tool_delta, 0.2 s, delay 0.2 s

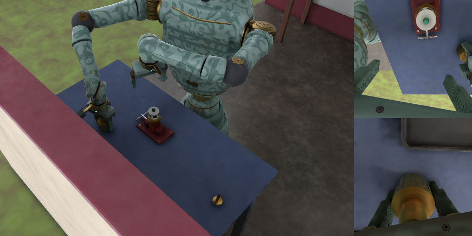R -305 1077 907, 0 100 0, -84 0 55, 55. L -105 853 948, -9 95 29, -91 3 -41, 110. Base. Camera 1099, 1 75 66, 100 -1 0

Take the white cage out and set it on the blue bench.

R500500501499499500494 L547507515499525527500 B500500500
